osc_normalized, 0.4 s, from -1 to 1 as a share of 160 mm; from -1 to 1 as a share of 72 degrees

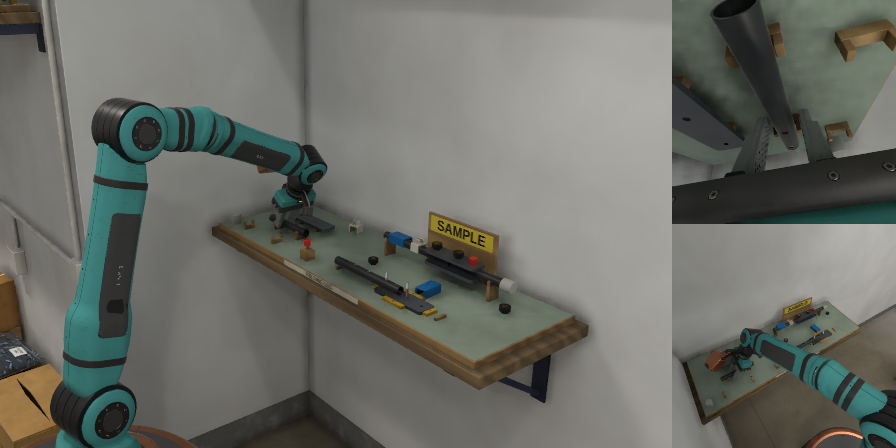R 771 -10 48, 20 49 -85, -93 37 -1, 34. Camera -776 -1100 710, 81 48 -33, 51 -86 0

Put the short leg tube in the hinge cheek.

[-0.002, -0.008, 0.084, 0.000, 0.002, 0.000, 1.00]
